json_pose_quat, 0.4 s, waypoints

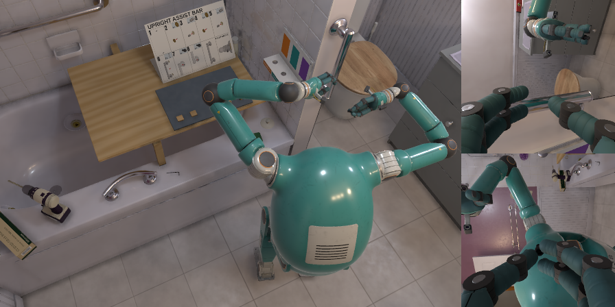R 329 -164 1056, -37 93 -7, 4 -6 -100, 0, tips 0 -9 146, 12 10 147, -12 6 146. L 356 -38 1185, 47 -79 -39, -20 34 -92, 21, tips 0 20 145, 12 -19 146, -12 -18 146. Base. Camera -646 413 2329, 52 -4 -85, -5 -100 2
{"right": {"position": [0.329, -0.164, 1.056], "rotation": [0.671, -0.717, -0.146, 0.123], "gripper": 0.000, "thumb": [0.000, -0.009, 0.146], "index": [0.012, 0.010, 0.147], "middle": [-0.012, 0.006, 0.146]}, "left": {"position": [0.356, -0.038, 1.185], "rotation": [0.145, -0.221, 0.805, -0.532], "gripper": 0.021, "thumb": [0.000, 0.020, 0.145], "index": [0.012, -0.019, 0.146], "middle": [-0.012, -0.018, 0.146]}, "base": [0.000, 0.000, 0.000]}

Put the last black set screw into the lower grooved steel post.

{"right": {"position": [0.329, -0.163, 1.056], "thumb": [0.000, -0.006, 0.145], "index": [0.012, 0.006, 0.145], "middle": [-0.012, 0.007, 0.145]}, "left": {"position": [0.356, -0.037, 1.185], "gripper": 0.022, "middle": [-0.012, -0.019, 0.146]}, "base": [0.021, -0.052, 0.000]}
